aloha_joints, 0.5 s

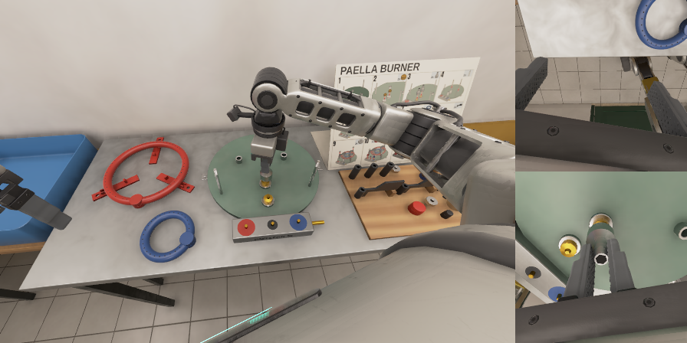R joints 56 42 -62 110 68 -103 6, 409 -173 950, -1 -1 -100, 80 -60 0, 15. L joints 73 62 -61 121 91 -107 28, 367 254 1066, 0 0 -100, -50 -87 0, 110. Torso joints 474. Base. Head -22 52. Camera 110 -28 1340, 58 -23 -78, -37 -93 0
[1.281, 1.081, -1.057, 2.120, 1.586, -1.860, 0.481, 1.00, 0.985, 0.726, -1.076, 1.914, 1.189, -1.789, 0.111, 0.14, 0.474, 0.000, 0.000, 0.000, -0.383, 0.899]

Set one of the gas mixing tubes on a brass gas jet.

[1.280, 1.082, -1.056, 2.121, 1.586, -1.859, 0.481, 1.00, 0.987, 0.725, -1.079, 1.913, 1.186, -1.784, 0.096, 0.09, 0.474, 0.000, 0.000, 0.000, -0.383, 0.899]
